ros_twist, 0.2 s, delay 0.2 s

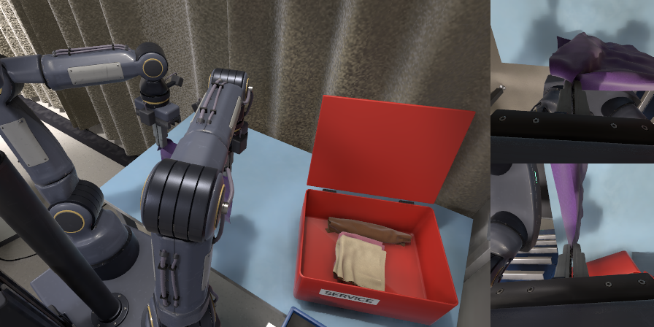R 350 -57 301, -12 -2 -99, 98 14 -12, 2. L 312 146 302, -12 -1 -99, 13 -99 0, 2. Base. Camera -22 -437 868, 53 45 -72, 65 -76 0

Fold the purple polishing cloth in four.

right_twist: {linear: {x: -0.003, y: 0.009, z: -0.006}, angular: {x: 0.00, y: 0.00, z: 0.00}}
right_gripper: {position: 0.000}
left_twist: {linear: {x: 0.003, y: -0.004, z: 0.001}, angular: {x: 0.00, y: 0.00, z: 0.00}}
left_gripper: {position: 0.000}
cmd_vel: {linear: {x: 0.000, y: 0.000}, angular: {z: 0.00}}
